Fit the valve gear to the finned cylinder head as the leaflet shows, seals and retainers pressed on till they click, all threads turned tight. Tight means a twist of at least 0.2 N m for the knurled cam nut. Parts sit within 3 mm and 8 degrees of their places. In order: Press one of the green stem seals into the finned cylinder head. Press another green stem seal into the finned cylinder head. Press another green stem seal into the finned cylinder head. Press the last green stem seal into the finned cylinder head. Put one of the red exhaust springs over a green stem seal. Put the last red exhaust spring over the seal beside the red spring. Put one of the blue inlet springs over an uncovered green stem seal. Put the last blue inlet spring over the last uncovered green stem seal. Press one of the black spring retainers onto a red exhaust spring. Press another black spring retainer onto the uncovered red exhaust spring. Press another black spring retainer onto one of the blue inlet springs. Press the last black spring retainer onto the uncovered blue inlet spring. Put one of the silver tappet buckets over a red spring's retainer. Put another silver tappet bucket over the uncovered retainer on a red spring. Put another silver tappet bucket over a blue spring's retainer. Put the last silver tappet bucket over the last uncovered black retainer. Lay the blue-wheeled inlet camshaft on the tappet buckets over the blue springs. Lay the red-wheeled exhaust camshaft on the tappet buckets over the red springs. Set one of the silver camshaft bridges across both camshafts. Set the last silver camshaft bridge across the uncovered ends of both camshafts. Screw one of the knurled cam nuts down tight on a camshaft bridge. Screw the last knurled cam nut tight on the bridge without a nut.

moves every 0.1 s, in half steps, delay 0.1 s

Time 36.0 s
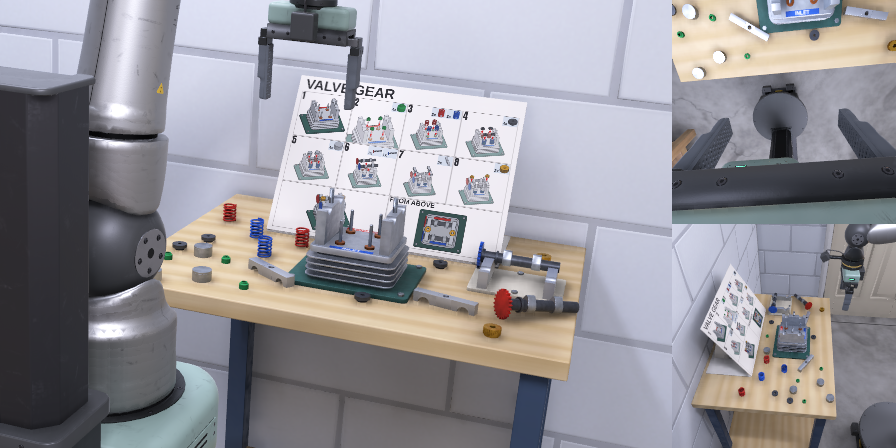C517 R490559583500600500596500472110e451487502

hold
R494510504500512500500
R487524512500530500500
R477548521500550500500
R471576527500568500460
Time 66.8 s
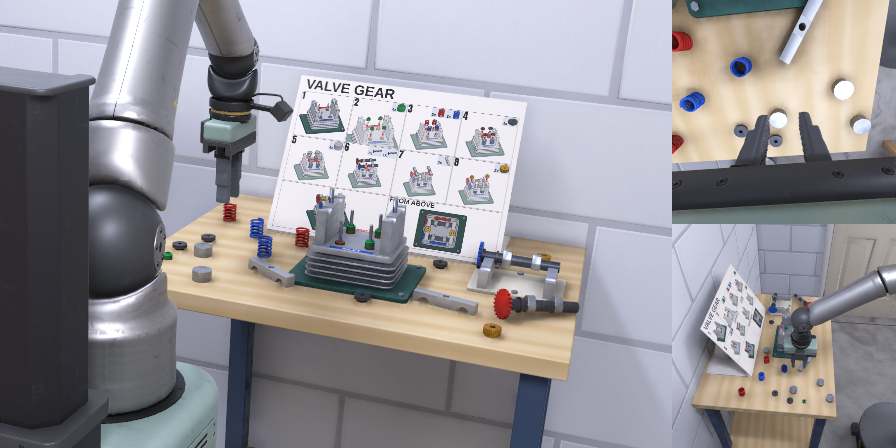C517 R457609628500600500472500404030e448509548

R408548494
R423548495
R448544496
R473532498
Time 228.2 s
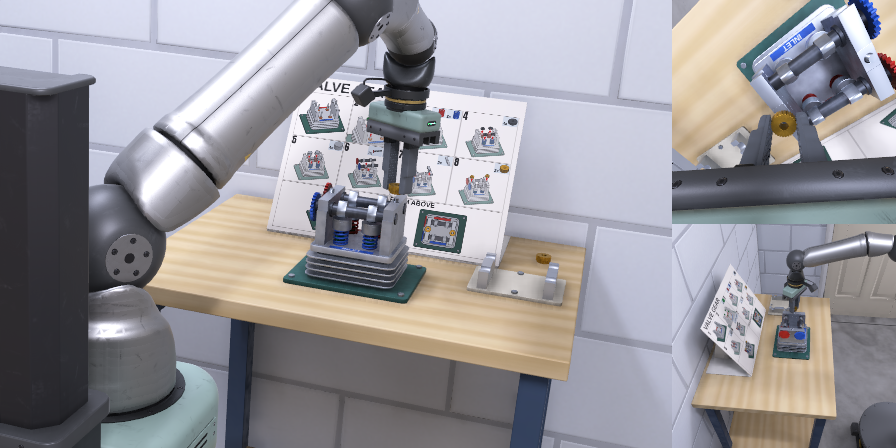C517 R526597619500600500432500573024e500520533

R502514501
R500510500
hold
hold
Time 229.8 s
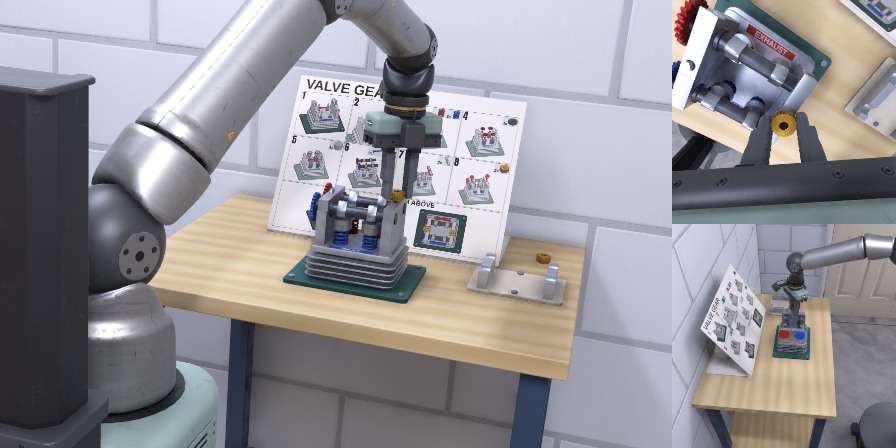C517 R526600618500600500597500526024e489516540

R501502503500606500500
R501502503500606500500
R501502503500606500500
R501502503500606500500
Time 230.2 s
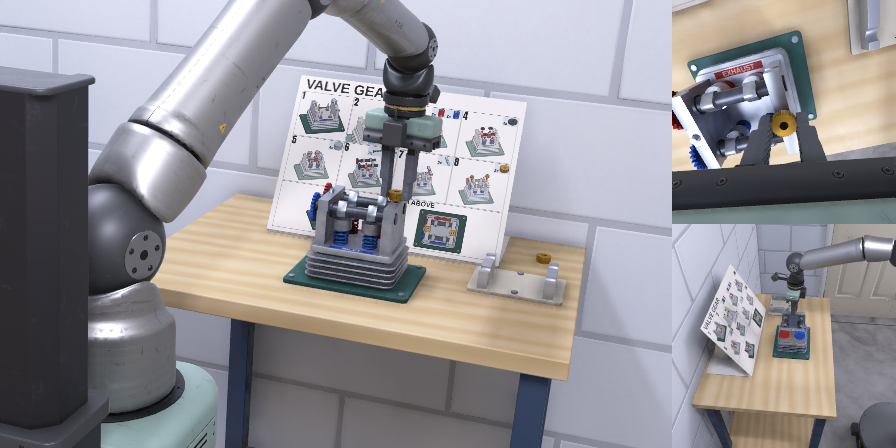C517 R526600618500600499585500448024e484515543

R501502503501608498500
R503502503501608498500
R504502501500606500500
R504502501500604500500
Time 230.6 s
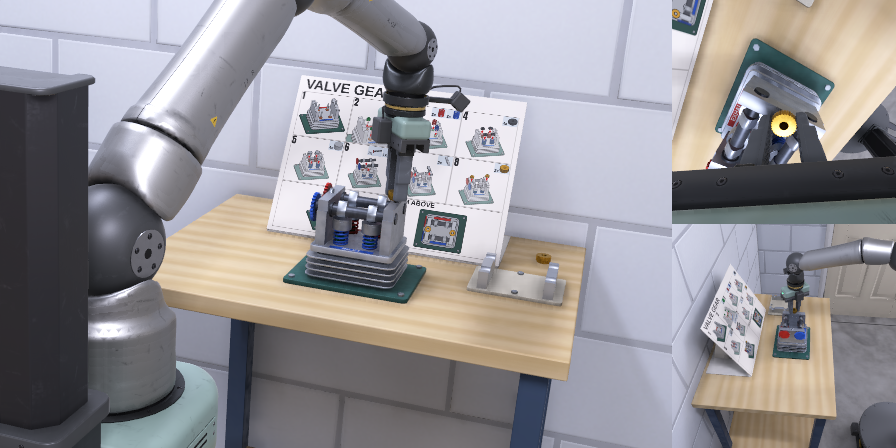C517 R526600618499600500520500402024e480515546

R504502501501606498500e484502509
R502502501501606498500
R502502501500606500500
R502502501500606500500
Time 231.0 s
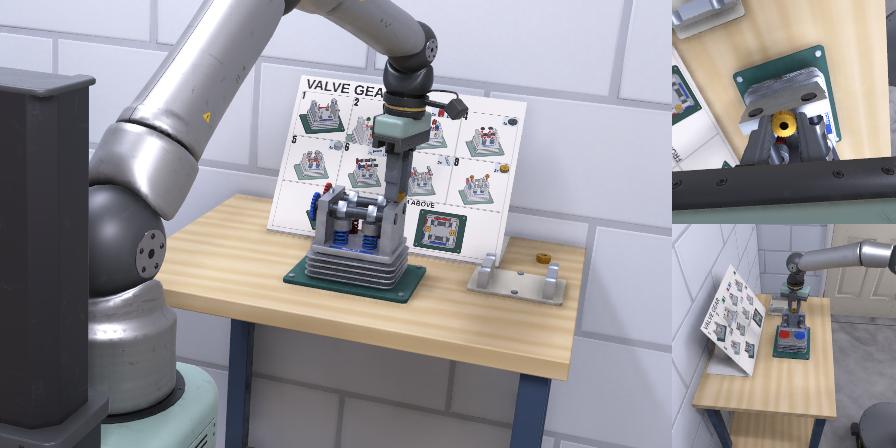C517 R526600619499600500443500418024e476516548

R502502501498606499500
R502502501498606499500
R502502501500606500500
R503502499500606500500
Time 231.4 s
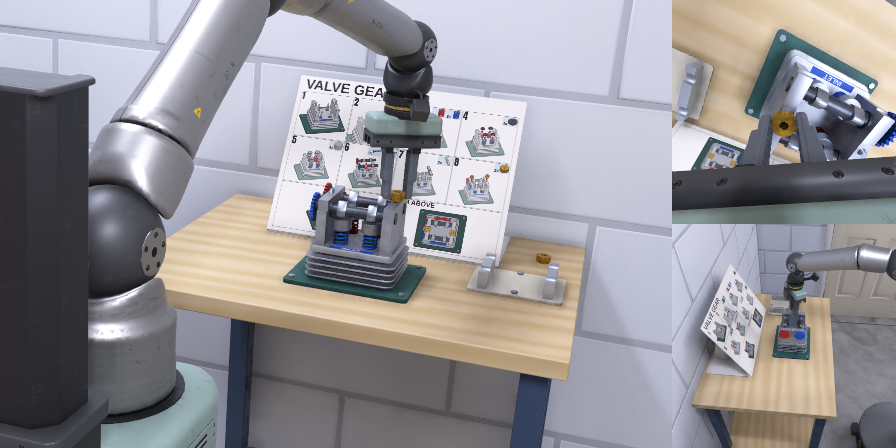C517 R526600619500600500401500484024e471517551

R503502499500606500500
R500502500500602500500
R500502500500574500500
R501504498498544499500e469520527
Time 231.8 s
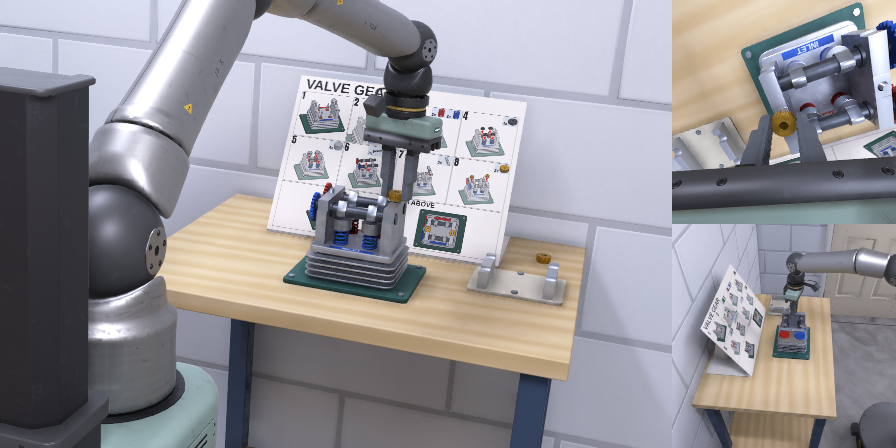C517 R527600619500600500418500557024e466518555

R501504498497532501500e449538545
R501504498498530499500e442552553
R501504496500530500500e442568558
R503506497500530500500e445590561
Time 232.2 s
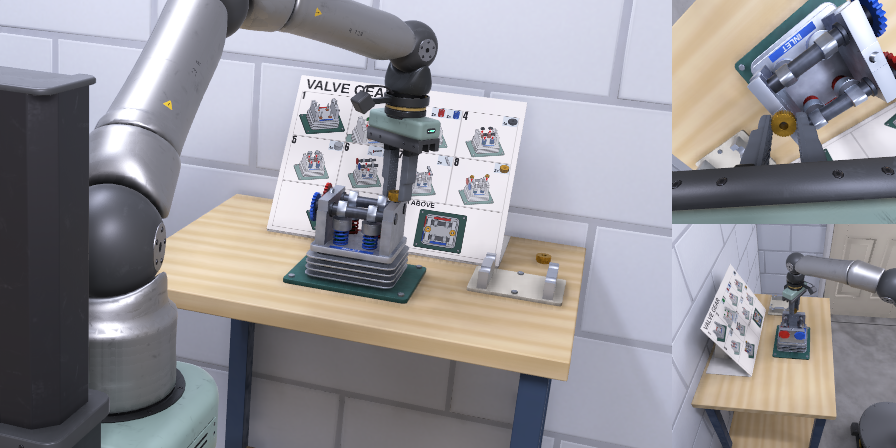C517 R527600619500600500435500576024e457525563

R503504497498528499500e453612564
R500502500499516497500e468592546
hold
hold
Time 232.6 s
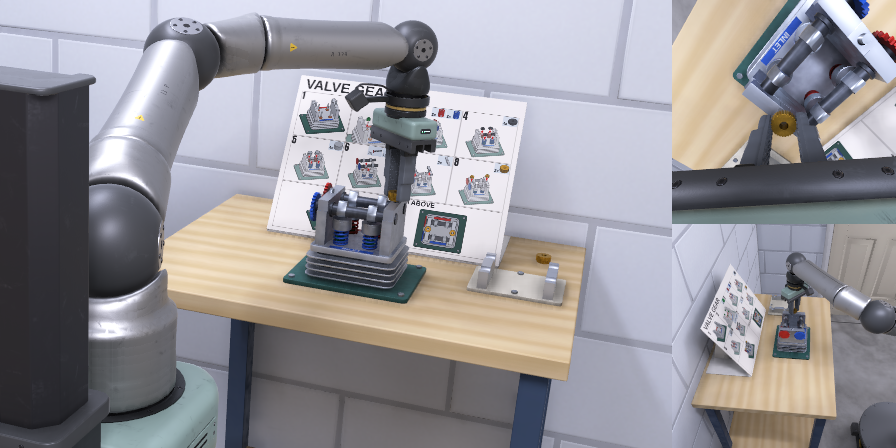C517 R527600619500600500449500586024e448545574

hold
R500502500500500500500
R500502500500500500510
R500502500500500500509
R500502500500496500500
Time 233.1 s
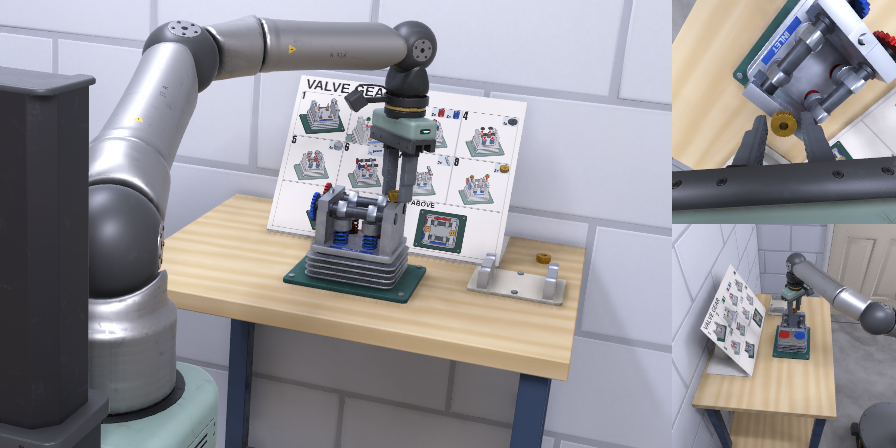C517 R527600619500600500449500586034e447546575

R500500500500464500500
R500498500500422500500
R500498500500398500500e505484493
R500500500500394500500
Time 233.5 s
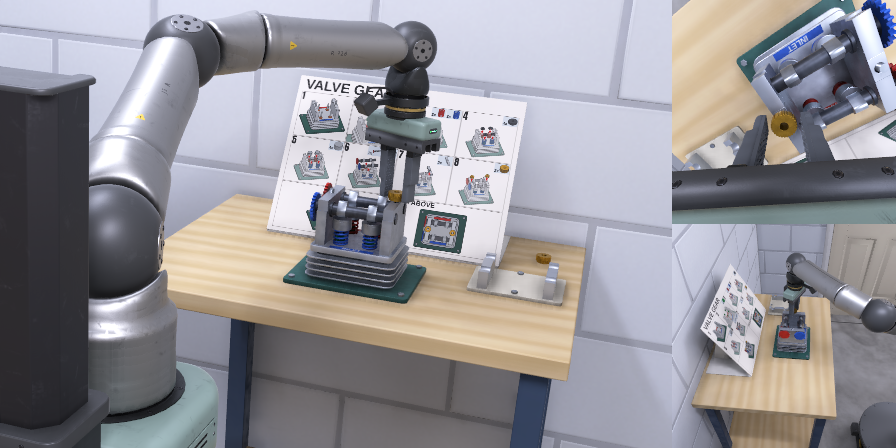C517 R527600619500600500420500559033e448544574

R500500500500394500500
R500498500500394500500e505482491
R500498500500394500500
R500500500500394500500
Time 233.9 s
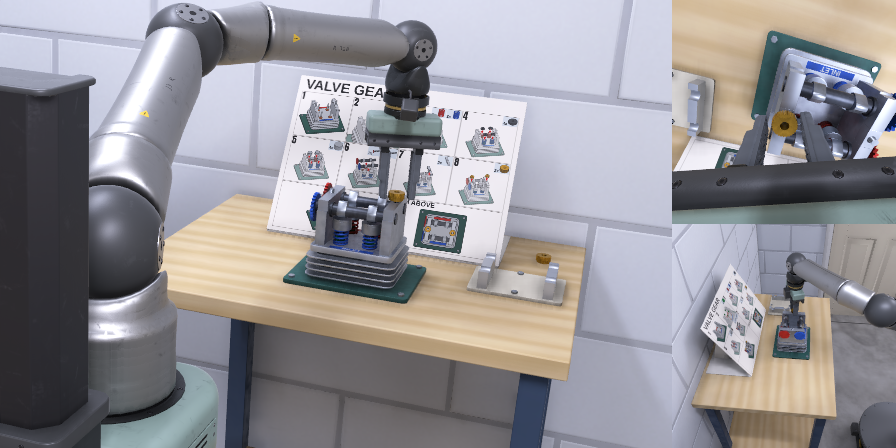C517 R527600619500600500402500483033e449540572

R501498498500394500500e508480490
R500500500500394500500
R499500502500394500500
R500498500500394500500e508482490
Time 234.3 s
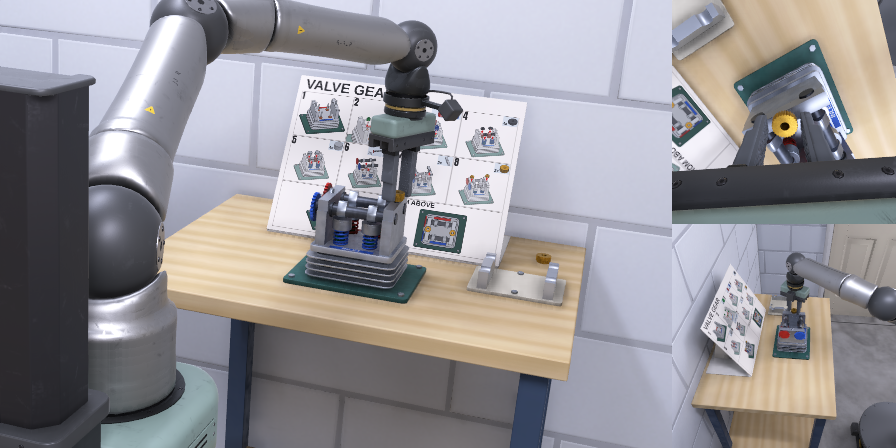C517 R527600619500600500445500417033e451535570

R500500500500394500500
R500502500500394500500
R501498498500394500500e511480487
R500498500500394500500
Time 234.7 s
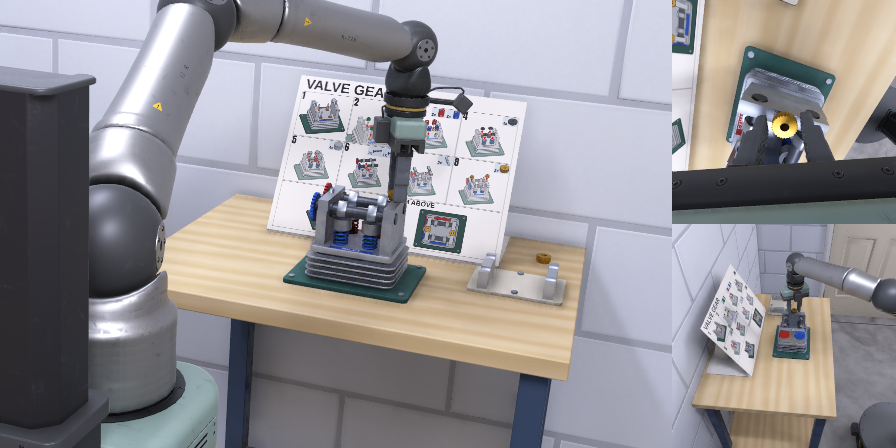C517 R527600619500600500523500403033e453531567

R500500500500394500500
R500500500500394500500e514484486
R498498499500394500500
R500500500500394500500
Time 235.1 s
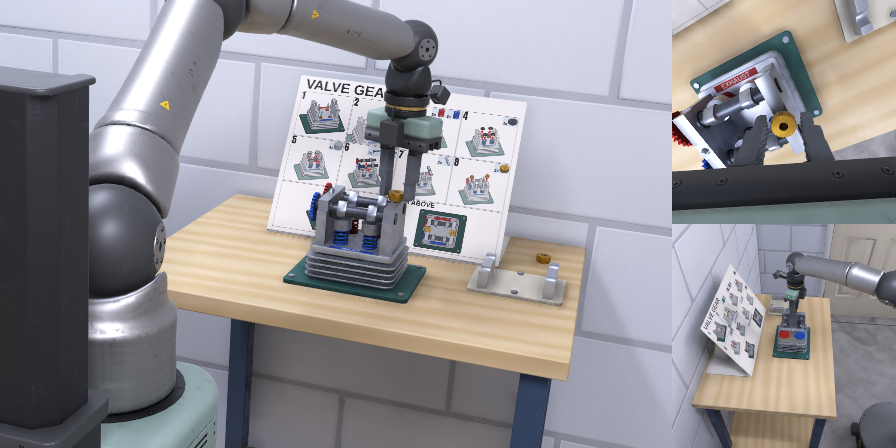C517 R526600619500600500586500449033e456527564

R503498499500394500500e514484486
R500498500500394500500
R497500501501394498500
R501500498501394498500
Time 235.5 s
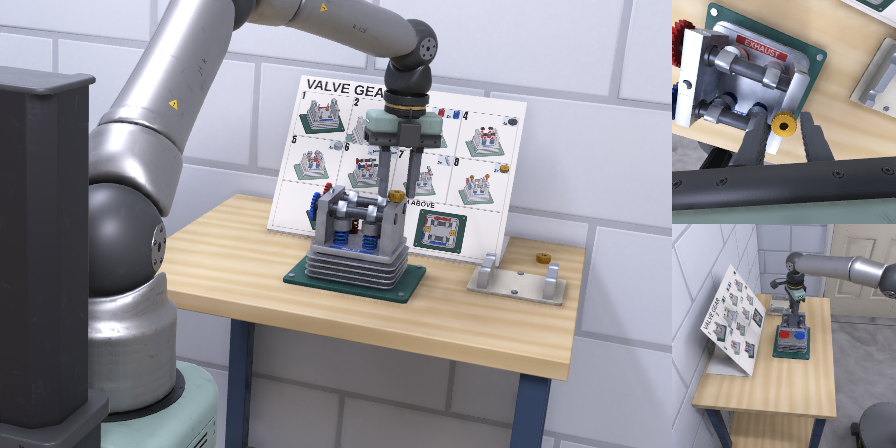C517 R526599619500600500596500528033e460523561

R500498500500394500500e516490485
R500498500500394500500
R500500500500394500500
R500500500500394500500
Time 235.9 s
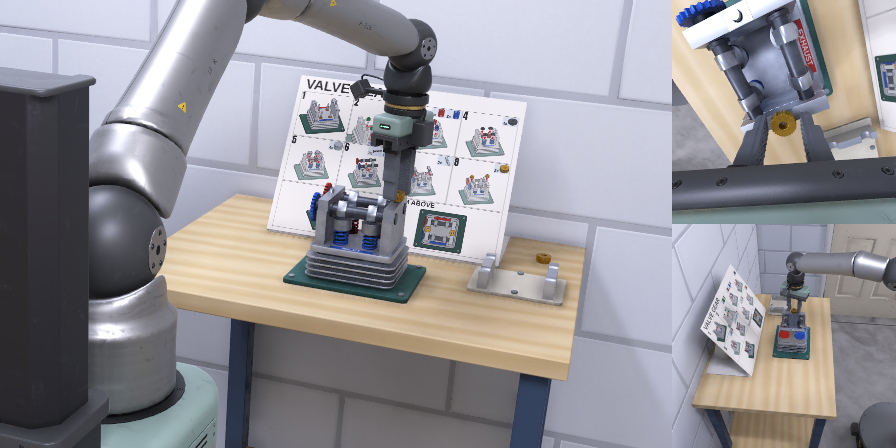C517 R526599619500600500546500589033e463520557

R502500501500394500500e518490487
R500498500500394500500
R498500499500394500500
R500500500500398500500
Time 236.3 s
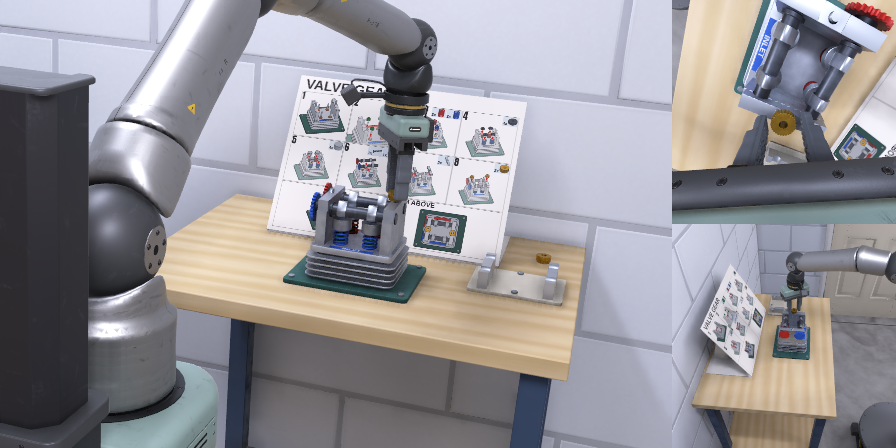C517 R526599619500600500467500594033e468517553

R500498500500430500500e524492481
R500498500500472500500
hold
R499502502
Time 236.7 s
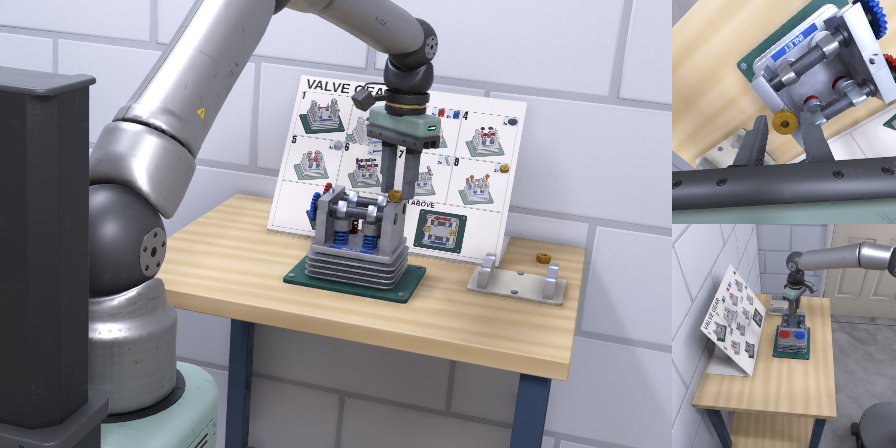C517 R527599618500600500432500573033e472516550

R500502500500502500467
hold
hold
hold
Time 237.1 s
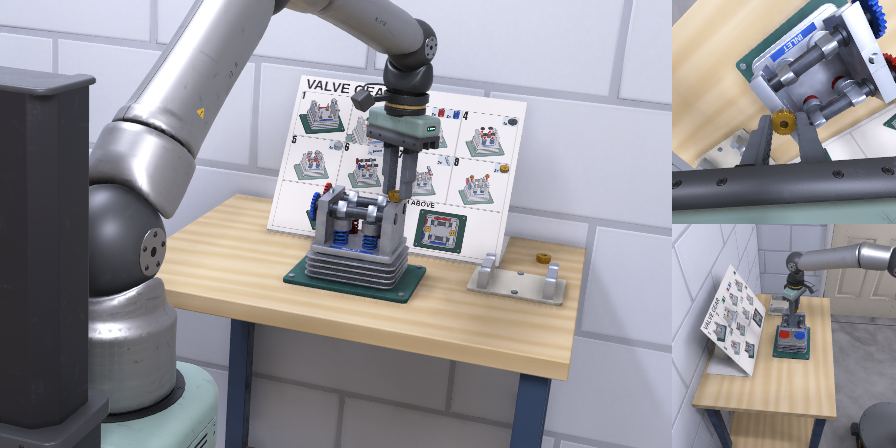C517 R527599619500600500432500573024e472516550

R500500500500502500500
R500500500500536500500
R500500500500580500500
R500500500500602500500
R500500500500606500500
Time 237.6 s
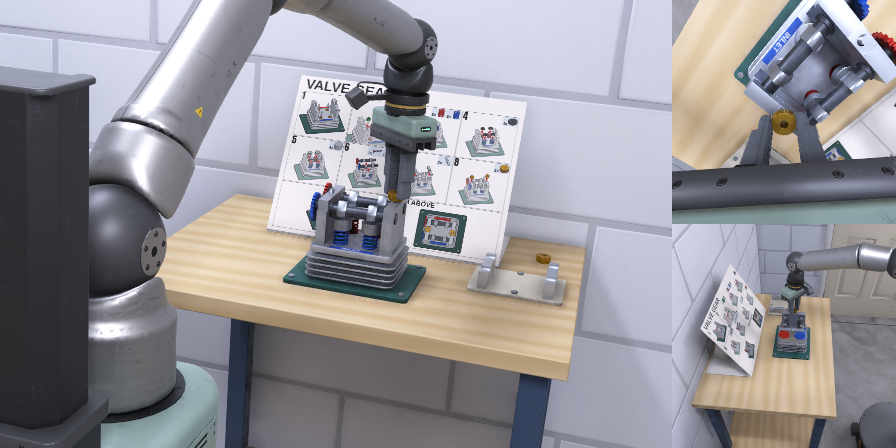C517 R527599618500600500457500590024e471516551

R500500500500604500500e477508517
R500500500500606500500
R500500500500606500500
R499500502500606500500
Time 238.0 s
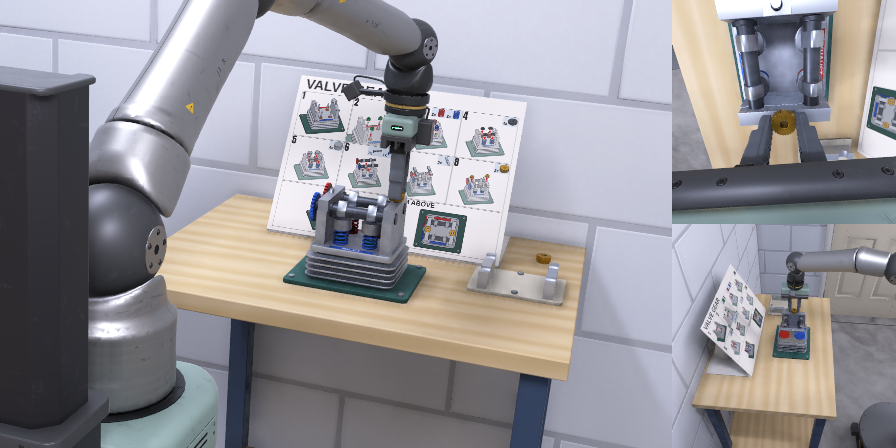C517 R527599618500600500535500594024e467518555

R499500502500606500500e477514517
R499500502500606500500
R499500502500606500500
R499500502500606500500
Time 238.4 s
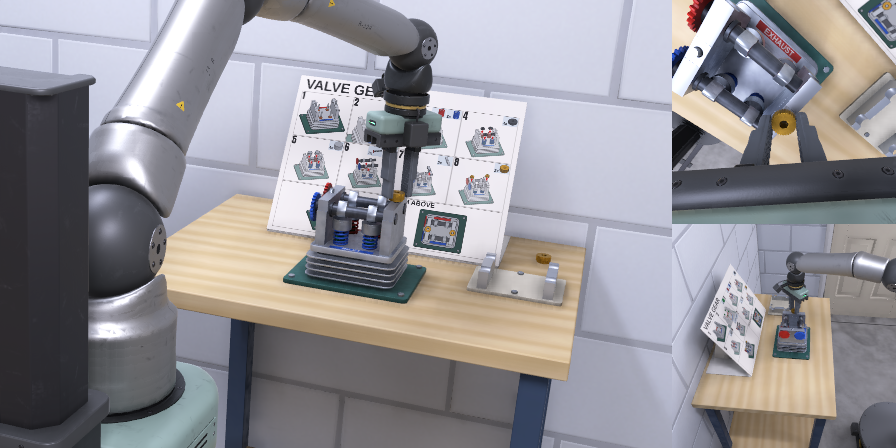C517 R526599618500600500592500539024e462521558

R501500503500606500500e480518518
R501500503500606500500
R501500503500606500500
R501500503500606500500
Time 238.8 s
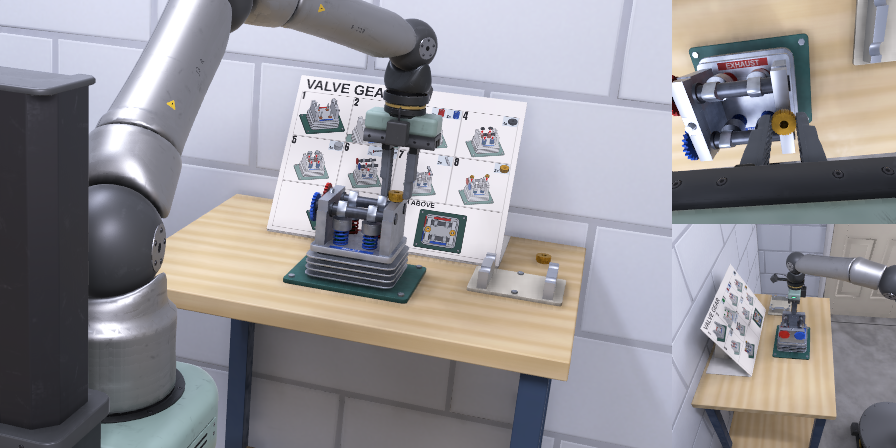C517 R526599618500600500592500460024e458524561

R502500501500606500500e481520516
R502500501501606498500
R502500501501608498500
R502500501500608500500
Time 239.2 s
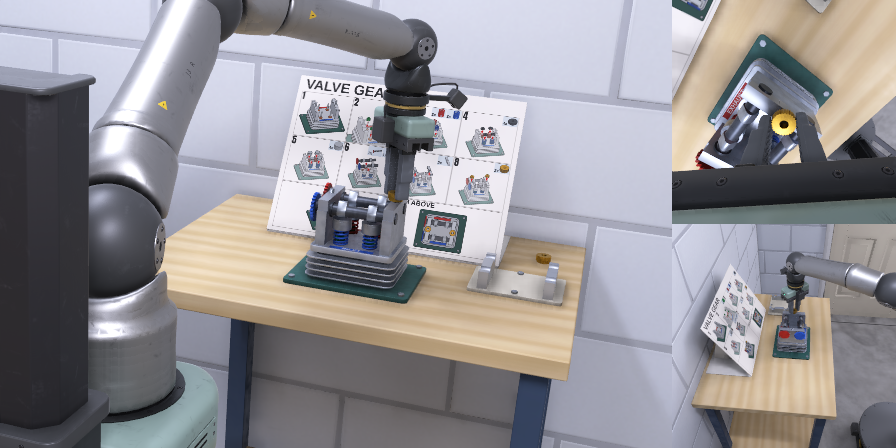C517 R526599618500600500535500406024e455528565

R502500501500606500500e488522515
R502500501500606500500
R502500501500606500500
R502500501500606500500e486524514
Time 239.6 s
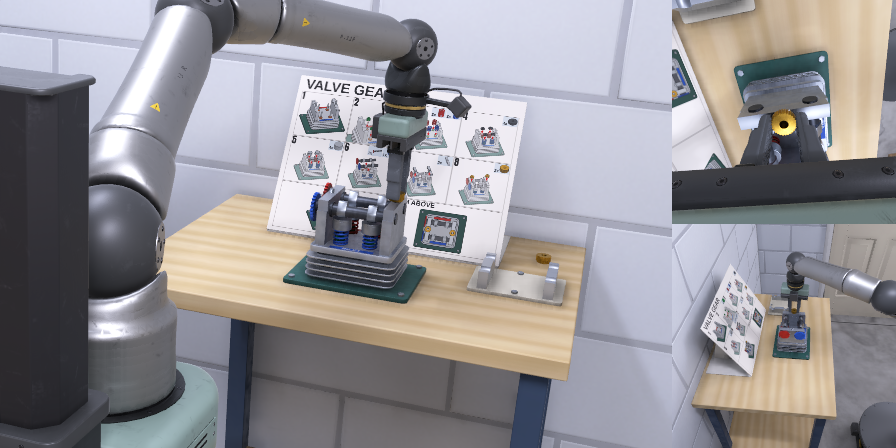C517 R526599618499600500455500411024e452532568

R502500501500606500500
R502500501498606499500
R502500501498606499500
R500500500500606500500e491522512
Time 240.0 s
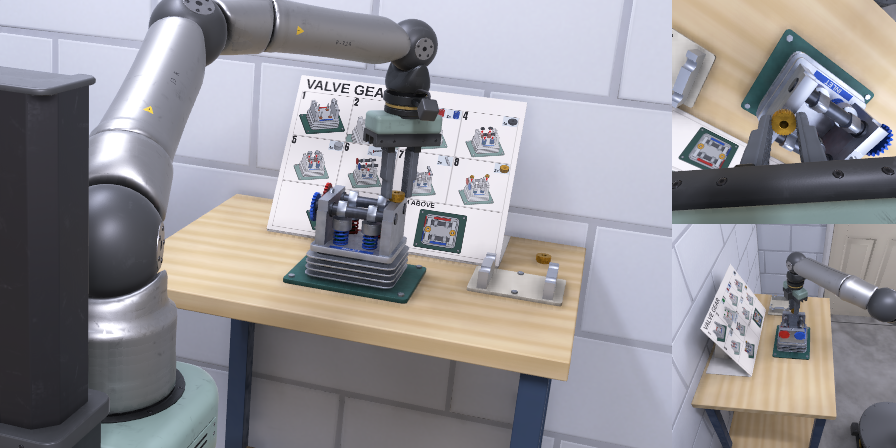C517 R526599619500600500404500471024e450537570

R500500500500606500500
R500500500500606500500
R500500500500606500500e494522511
R500500500500604500500e493532514
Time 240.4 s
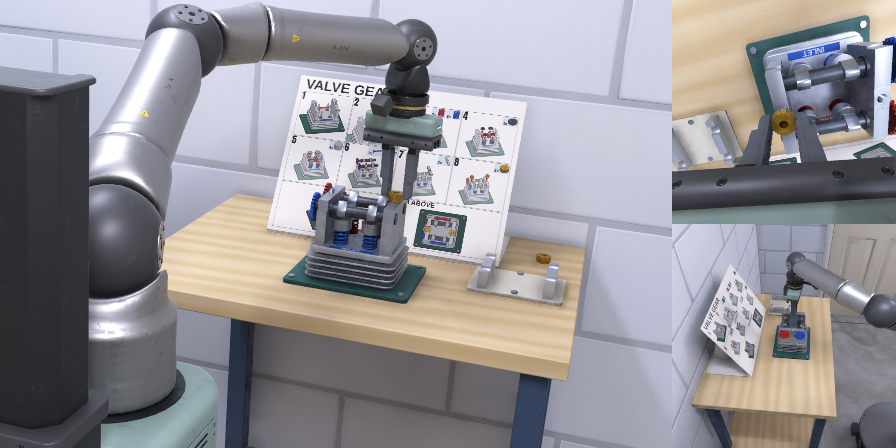C517 R527599619500600500413500549024e448541573

R500500500500570500500
R500500500500528500500e498514506
hold
hold
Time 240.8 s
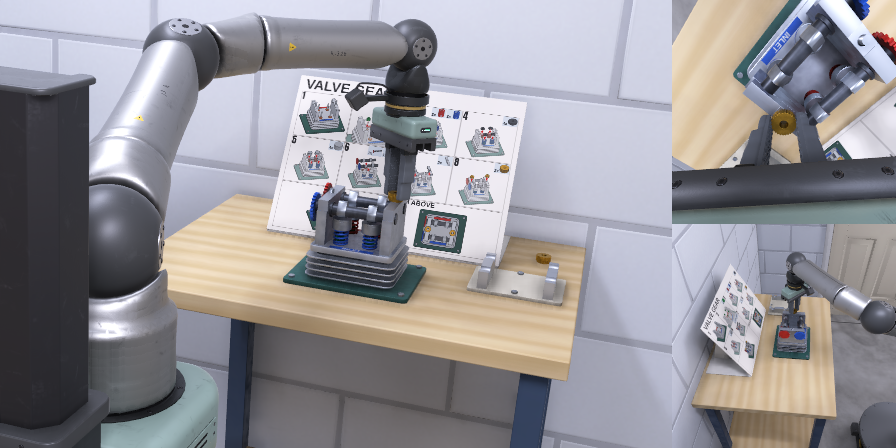C517 R527599619500600500449500586024e447546575

R500500500500500500510
R500500500500500500509
R500500500500496500500
R500500500500462500500
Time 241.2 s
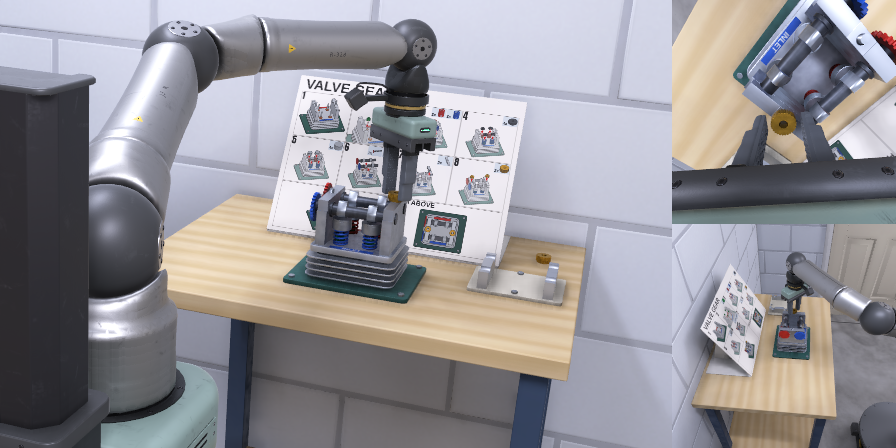C517 R527599619500600500449500586033e447546575

R500500500500422500500
R500500500500400500500e503484493
R500500500500394500500
R500500500500394500500
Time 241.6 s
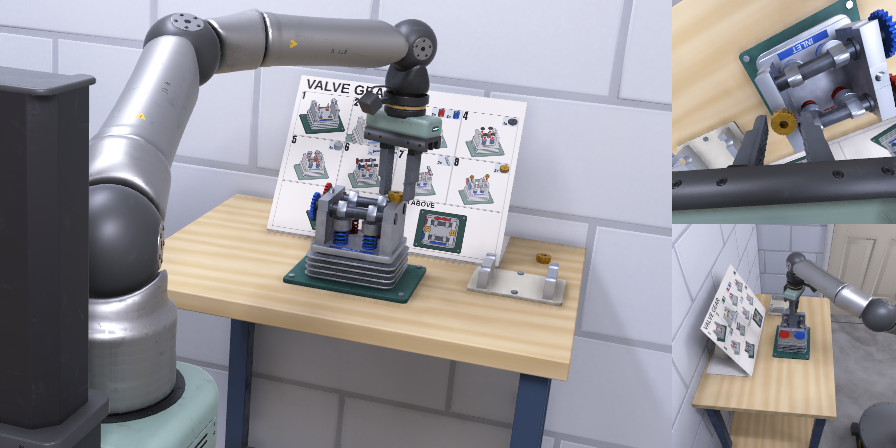C517 R527599619500600500414500551033e448543574

R501498498500394500500e505482491
R501500498500394500500
R500500500500394500500
R500498500500394500500e507482492
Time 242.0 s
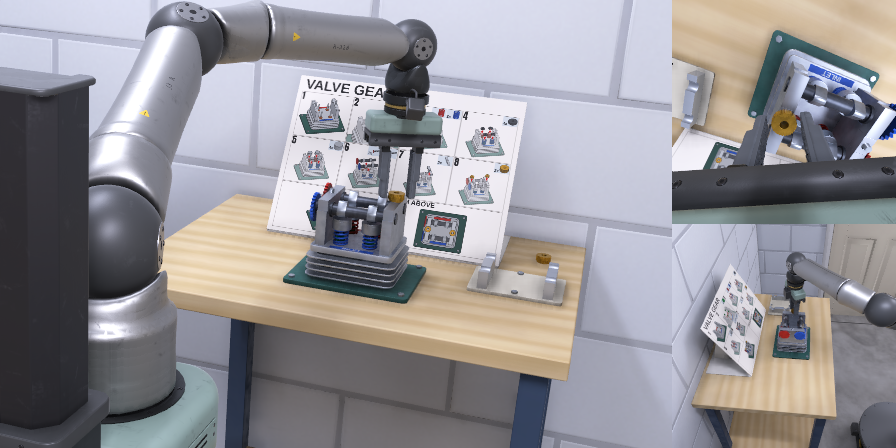C517 R526599618500600500404500473033e449539572

R500500500500394500500
R499502502500394500500
R500500500500394500500e509480488
R500498500500394500500
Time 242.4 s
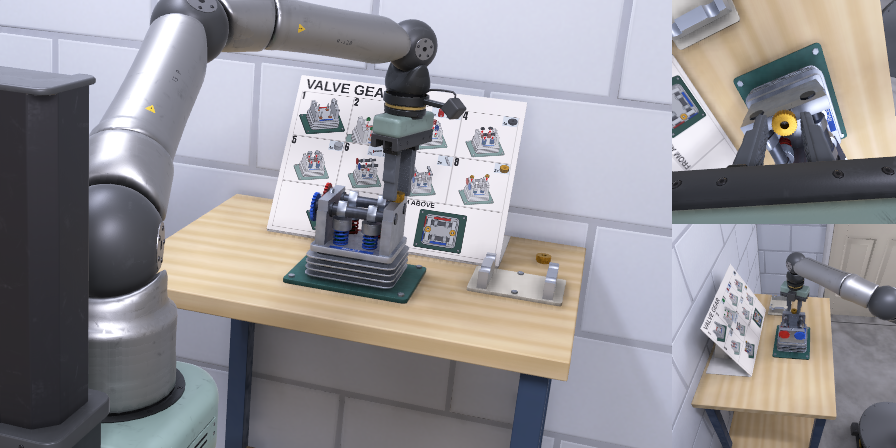C517 R527599619500600500453500412033e451534569

R500500500500394500500
R500500500500394500500e511482487
R500500500500394500500
R500500500500394500500
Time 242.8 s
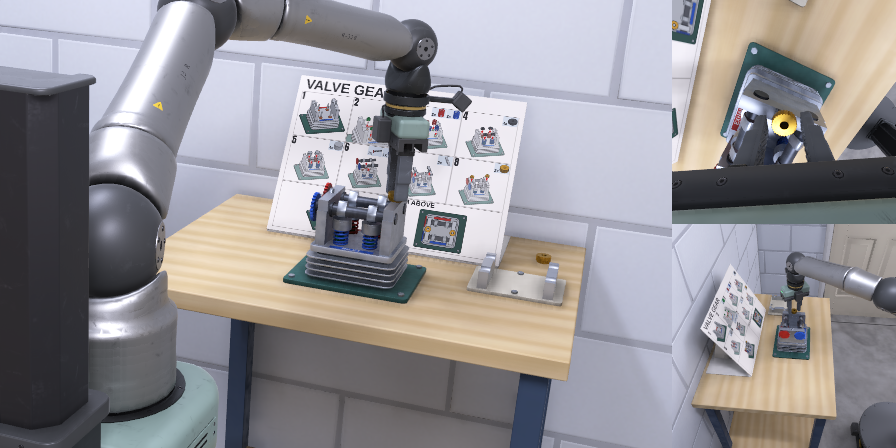C517 R526599619500600500532500405033e454530566

R501498498500394500500e513484488
R500500500500394500500
R500500500500392500500
R500498500500394500500
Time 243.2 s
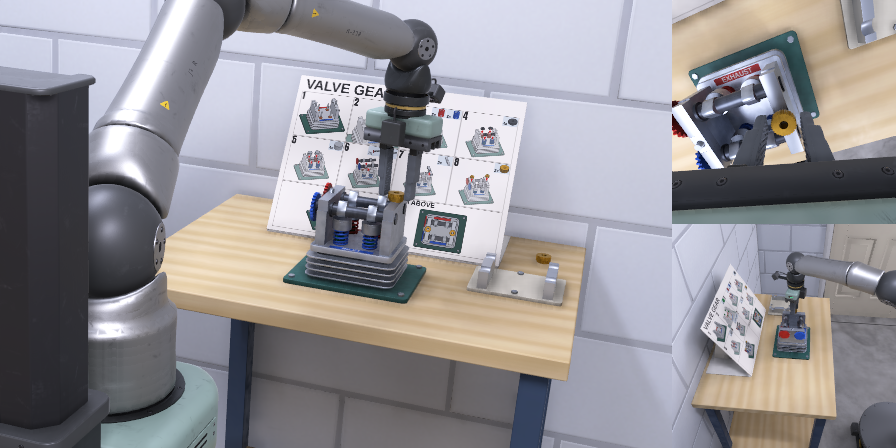C517 R526599619500600500591500458033e457526563

R500500500500394500500e513488488
R500500500500394500500
R500500500500394500500
R500500500500394500500
